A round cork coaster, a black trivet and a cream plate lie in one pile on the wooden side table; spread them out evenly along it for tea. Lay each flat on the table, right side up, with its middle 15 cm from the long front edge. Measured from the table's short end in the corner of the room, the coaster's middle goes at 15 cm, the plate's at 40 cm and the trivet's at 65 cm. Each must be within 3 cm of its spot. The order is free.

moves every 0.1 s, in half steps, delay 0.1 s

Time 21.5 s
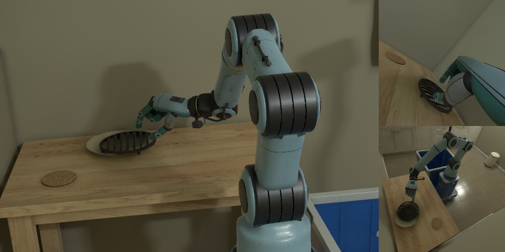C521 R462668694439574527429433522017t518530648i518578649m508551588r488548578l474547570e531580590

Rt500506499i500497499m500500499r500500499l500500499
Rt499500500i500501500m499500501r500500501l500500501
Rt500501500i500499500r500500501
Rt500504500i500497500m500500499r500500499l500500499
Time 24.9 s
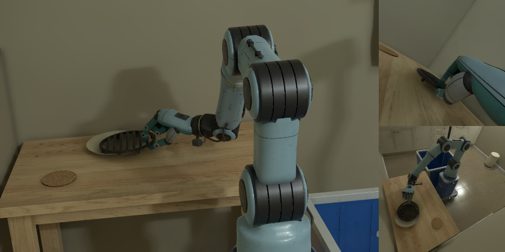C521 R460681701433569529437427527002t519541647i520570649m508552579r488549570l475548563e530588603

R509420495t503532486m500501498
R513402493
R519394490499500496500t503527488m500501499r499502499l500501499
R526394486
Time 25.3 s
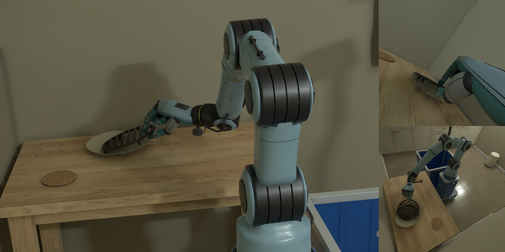C521 R461671700434570528436428528000t519546646i520566648m508553575r489549568l474549561e531583598

R546408475t503528487i505472485r499502499
R570430463500502497500
R590458452
R601478447499504499500
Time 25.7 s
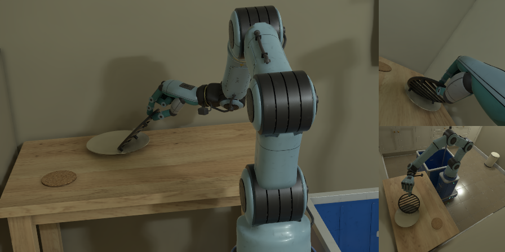C521 R467656697435571528435429528000t518547645i520565648m508554575r488551567l474550560e534574588

R606492446
R609498443500504500500
R609506443
R609514443500504500500
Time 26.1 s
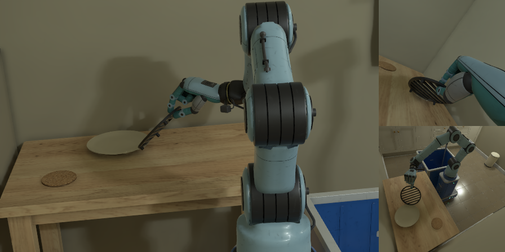C521 R484654688436571530436429530000t518547645i520565648m508554575r488551567l474550560e538571578

R604526444
R603536445
R600546448
R600552448499500499500
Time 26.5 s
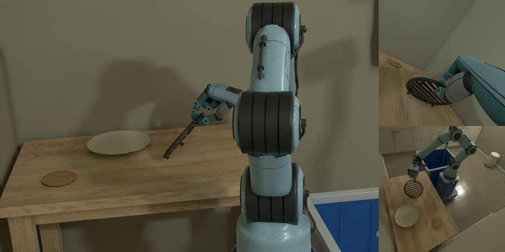C521 R501657679437571532437429531000t518546645i520565648m508554575r488551567l474550560e541571572

R599554450
R599554450499502499500
R599554450t504529487i505474487
R597556448e538514519
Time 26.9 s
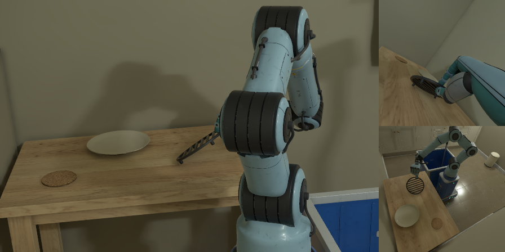C521 R517665671437571532437429531000t519545646i520563647m508554575r488551567l474550560e545573573

R594554451e546506528
R587552455499500499500t504531485i504476487e548508529
R570548463
R550544471
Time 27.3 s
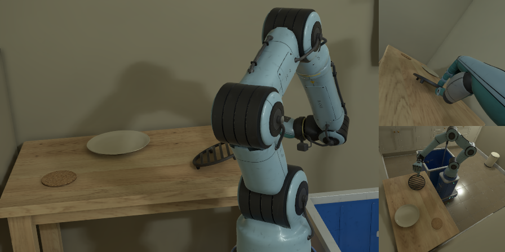C521 R532673663437570533437429532000t519543647i521563647m508554575r488551567l474550560e552575576

R534542481
R524540488497500497500t502526490i502481491
R516532493t501511497i501492497
R507520496497500494500t499501500i499498500
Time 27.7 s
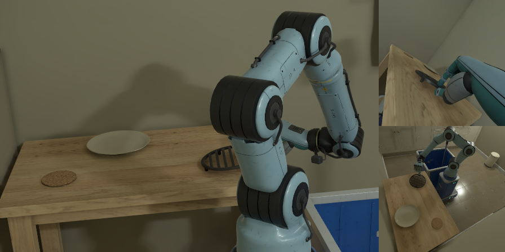C521 R539680659435569533439427531001t521540647i522565647m508554575r488551567l474550560e557578579

Rt499501499i499499499
R500502500i499499499
Rt500501499i500499499
Rt500499499i500501499
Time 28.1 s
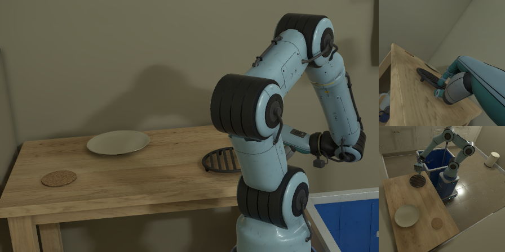C521 R540682659436570533438428532004t520538648i522566647m508554575r488551567l474550560e558579580

Ri500501500
hold
Rt498498501i497509503m500498510r500497509l501497507
Rt498505500i498503501m500498512r500497510l501497509
Rt499511497i499495498m500499507r500498506l501498505
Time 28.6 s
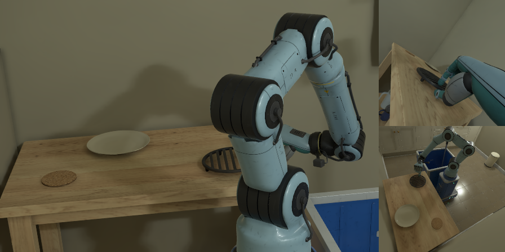C521 R540682659437571533437429532006t520538647i521569648m508553577r488551568l474549562e557579580

Rt498498501i499502501m500500503r500500502l500500502
Rm500500503r500500502l500500502
R504498499t498491501i498510502m500500503
R513496493t498490501i499507500m500500503r500500502
